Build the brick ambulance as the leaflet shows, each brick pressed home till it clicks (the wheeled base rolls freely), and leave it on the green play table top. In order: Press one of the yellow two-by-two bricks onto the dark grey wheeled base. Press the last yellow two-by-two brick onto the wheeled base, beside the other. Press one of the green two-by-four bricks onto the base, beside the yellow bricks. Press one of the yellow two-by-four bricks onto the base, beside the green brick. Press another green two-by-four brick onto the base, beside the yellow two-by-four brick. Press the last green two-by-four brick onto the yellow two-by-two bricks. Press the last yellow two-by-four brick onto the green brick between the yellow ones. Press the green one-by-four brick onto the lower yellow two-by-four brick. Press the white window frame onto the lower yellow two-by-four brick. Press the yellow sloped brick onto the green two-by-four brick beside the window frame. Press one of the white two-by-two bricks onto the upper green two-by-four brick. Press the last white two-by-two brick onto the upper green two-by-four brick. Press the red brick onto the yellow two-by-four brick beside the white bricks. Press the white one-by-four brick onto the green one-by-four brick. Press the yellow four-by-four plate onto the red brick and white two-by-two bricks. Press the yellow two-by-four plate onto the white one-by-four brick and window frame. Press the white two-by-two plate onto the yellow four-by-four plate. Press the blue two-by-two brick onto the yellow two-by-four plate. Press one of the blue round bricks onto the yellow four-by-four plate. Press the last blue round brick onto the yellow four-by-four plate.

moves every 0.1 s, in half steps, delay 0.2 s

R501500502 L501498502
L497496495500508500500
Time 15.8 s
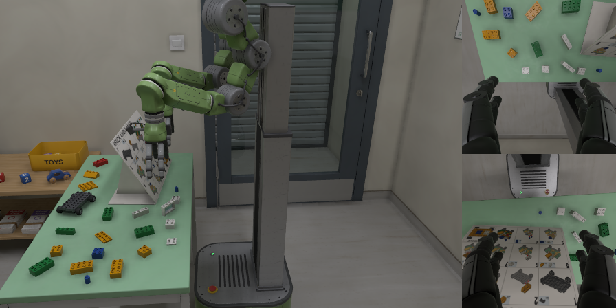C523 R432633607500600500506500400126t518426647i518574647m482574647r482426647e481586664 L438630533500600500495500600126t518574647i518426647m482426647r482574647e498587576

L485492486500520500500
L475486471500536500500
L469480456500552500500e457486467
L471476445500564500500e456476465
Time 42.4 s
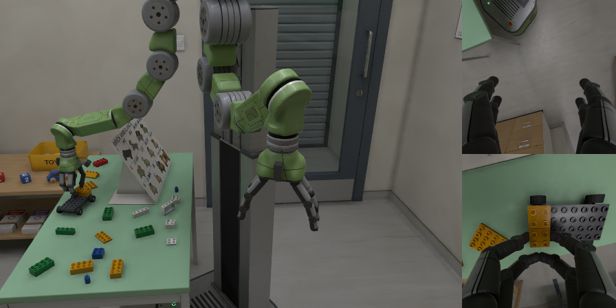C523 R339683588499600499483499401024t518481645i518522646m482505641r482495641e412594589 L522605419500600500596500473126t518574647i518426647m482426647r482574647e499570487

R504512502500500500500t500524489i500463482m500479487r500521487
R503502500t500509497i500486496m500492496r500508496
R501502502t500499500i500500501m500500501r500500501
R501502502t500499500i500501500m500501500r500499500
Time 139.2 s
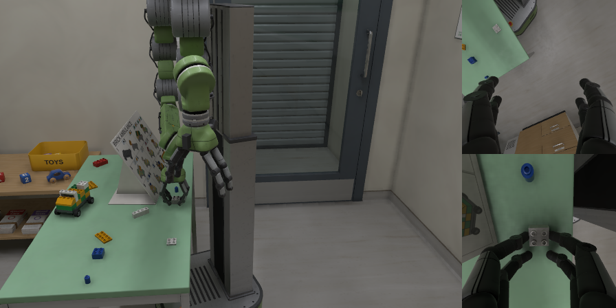C523 R442690579500600501600500498028t518478647i518522647m482519646r482481646e429597648 L478605455500600500589500454126t518574647i518426647m482426647r482574647e470570527

Ri500488496m500493497r500507497
Rt500510497i500487496m500494498r500506498
Rm500497500r500503500
R500502503
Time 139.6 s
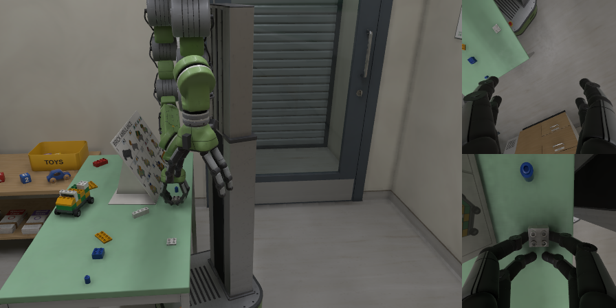C523 R442690579500600501600500498026t518479646i518521646m482511643r482489643e429597648 L478605455500600500589500454126t518574647i518426647m482426647r482574647e470570527

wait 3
R500498503
R500492503
R498474501
R494452495500502500500
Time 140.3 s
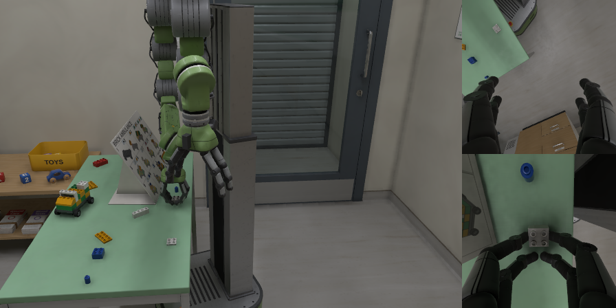C523 R442690579500600501600500498026t518479646i518521646m482509643r482491643e429597648 L478605455500600500589500454126t518574647i518426647m482426647r482574647e470570527

R472434478500512500500
R450424457500524500500
R429428445500538500500
R415436435501546502500
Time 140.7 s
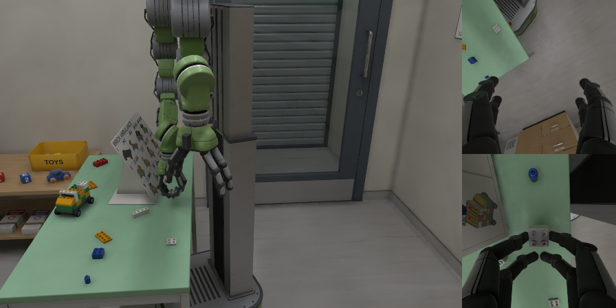C523 R438679576501600500600499492026t518479646i518521646m482509643r482491643e430595650 L478605455500600500589500454126t518574647i518426647m482426647r482574647e470570527

R405446435501550502500
R397454438501552502500
R390462448501552502500
R385468456500552503500
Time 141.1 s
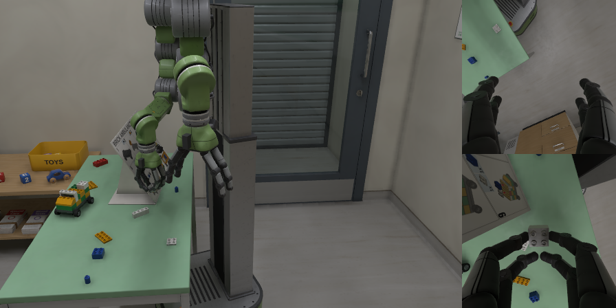C523 R420667563501600500592499460026t518479646i518521646m482509643r482491643e431594641 L478605455500600500589500454126t518574647i518426647m482426647r482574647e470570527

R379478471500552503500
R375486486501552502500
R374492502501552502500
R375496518500550503500
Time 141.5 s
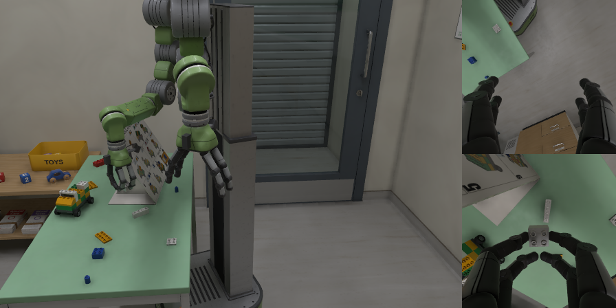C523 R395661555501600500571499429026t518479646i518521646m482509643r482491643e426593627 L478605455500600500589500454126t518574647i518426647m482426647r482574647e470570527

R380500534500550503500
R383500549500552503500
R390500563501552502500
R397500573501550502500
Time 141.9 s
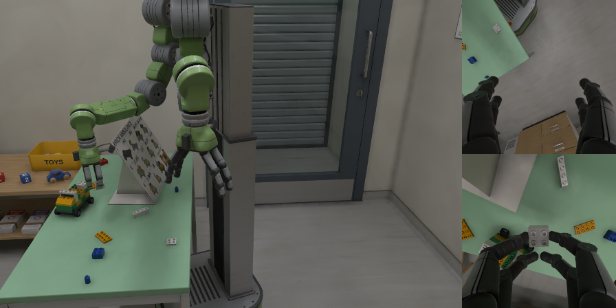C523 R369661560501600500541499409026t518479646i518521646m482509643r482491643e417592620 L478605455500600500589500454126t518574647i518426647m482426647r482574647e470570527

R403508581501550502500
R411516585501550502500
R422524580501546502500
R437528567502538503500
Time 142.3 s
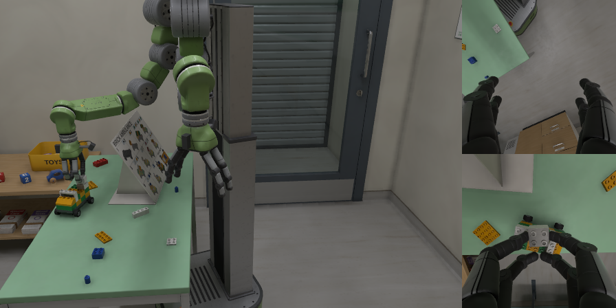C523 R348662575501600500505499400026t518479646i518521646m482509643r482491643e409591621 L478605455500600500589500454126t518574647i518426647m482426647r482574647e470570527

R465534540501524502500
R490536517
R502524503
hold
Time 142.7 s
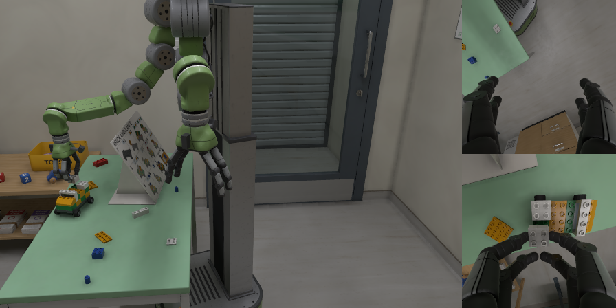C523 R337668586501600500481500402026t518479646i518521646m482509643r482491643e403591623 L478605455500600500589500454126t518574647i518426647m482426647r482574647e470570527

hold
R501498502500500503500
hold
hold
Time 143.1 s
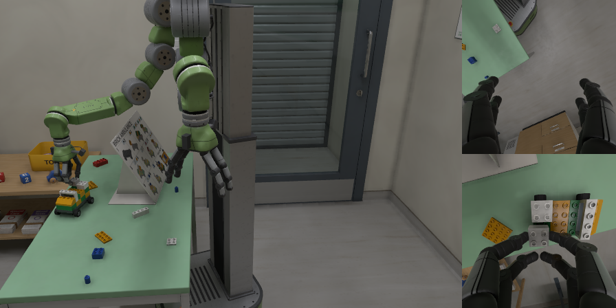C523 R337670586501600500481500402026t518479646i518521646m482509643r482491643e403591623 L478605455500600500589500454126t518574647i518426647m482426647r482574647e470570527

R505500497t500512496i500483494m500496498r500504498
R509502491499500498500t500522491i500469486m500483490r500517490
Rt500531484i500457475m500472481r500528481
Rt500531484m500475483r500526483
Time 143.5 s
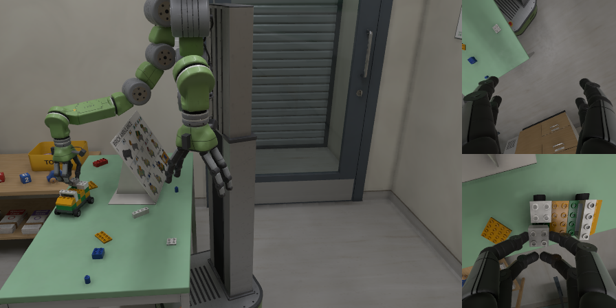C523 R338671585500600500481500402026t518479646i518521646m482507642r482493642e403591623 L478605455500600500589500454126t518574647i518426647m482426647r482574647e470570527

Rt500532483i500456474m500474483r500526483
R501498502t500532484m500474484
Rr500525484
R503500500
R503502500
R503502500
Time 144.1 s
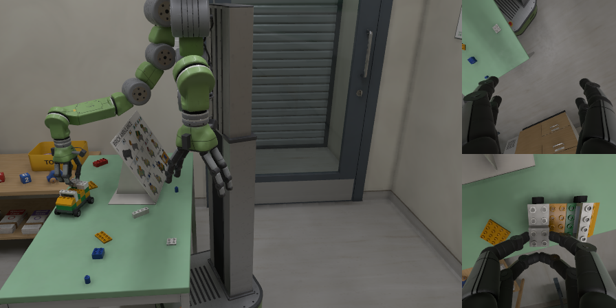C523 R338671585501600499481500402024t518480645i518521646m482505641r482495640e403591623 L478605455500600500589500454126t518574647i518426647m482426647r482574647e470570527

R501502502
R501504502
R501508502
R504512502
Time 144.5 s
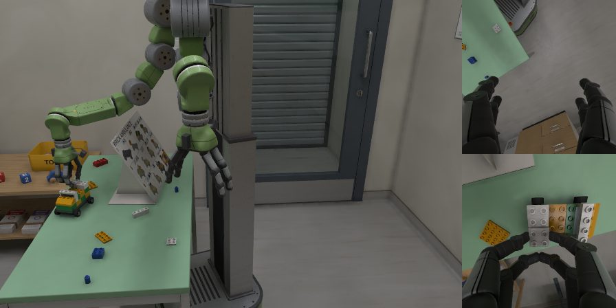C523 R338671584501600500481500402024t518480645i518521646m482505641r482495641e403591623 L478605455500600500589500454126t518574647i518426647m482426647r482574647e470570527

R506520505500500497500
R507524507
R509528509
R509528509
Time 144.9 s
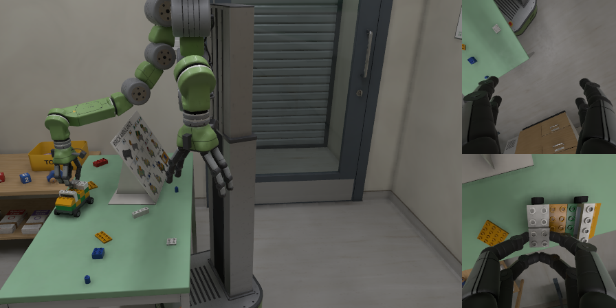C523 R338672584501600499481499402024t518481645i518521645m482505641r482495641e402591622 L478605455500600500589500454126t518574647i518426647m482426647r482574647e470570527

hold
hold
hold
R505514507
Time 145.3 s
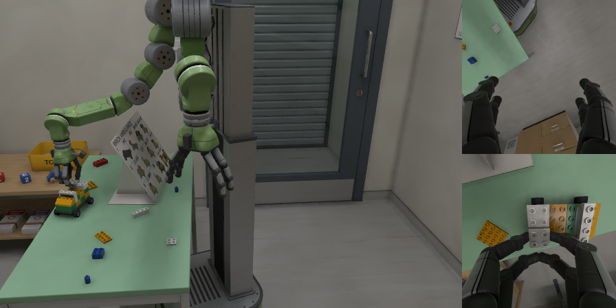C523 R338672584502600499481499402024t518481645i518521645m482505641r482495641e401591622 L478605455500600500589500454126t518574647i518426647m482426647r482574647e470570527

R502500503500500500500
R501494502
R501490502
hold
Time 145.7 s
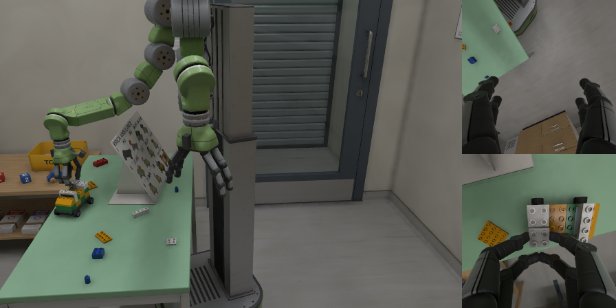C523 R338672584503600498481499402024t518480645i518521646m482505641r482495641e401591622 L478605455500600500589500454126t518574647i518426647m482426647r482574647e470570527

hold
hold
hold
hold
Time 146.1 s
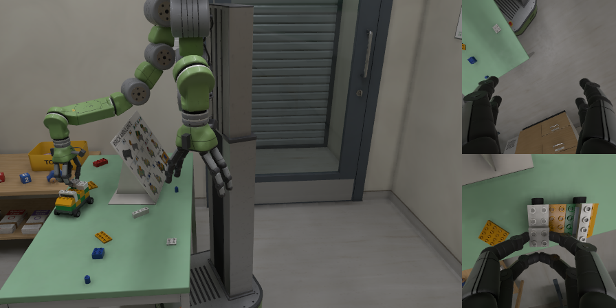C523 R338671584502600499481499402024t518480645i518521646m482505641r482495641e402591622 L478605455500600500589500454126t518574647i518426647m482426647r482574647e470570527

R501502502500500503500
R504502502
R504504502
R501504502500500500500
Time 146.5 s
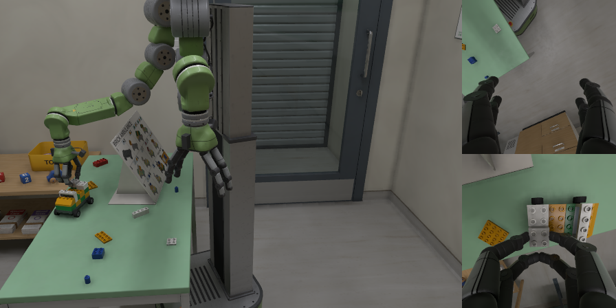C523 R338671584501600499481499402024t518480645i518521646m482505641r482495641e403591622 L478605455500600500589500454126t518574647i518426647m482426647r482574647e470570527

R501508502
R502512503
R505518504
R506522505
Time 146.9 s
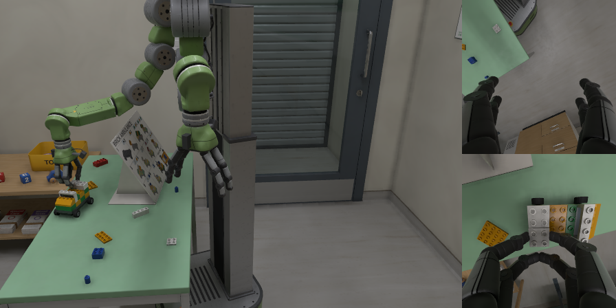C523 R338672583501600499481499402024t518480645i518521646m482505641r482495641e403591622 L478605455500600500589500454126t518574647i518426647m482426647r482574647e470570527

R506522505502500499500
hold
hold
hold
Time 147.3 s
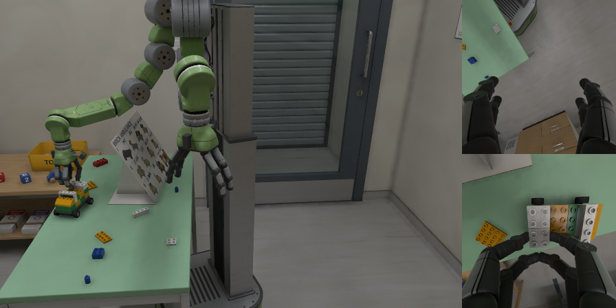C523 R338673583501600499481499402024t518481645i518521645m482505641r482495641e402591622 L478605455500600500589500454126t518574647i518426647m482426647r482574647e470570527

hold
R509520509
hold
hold
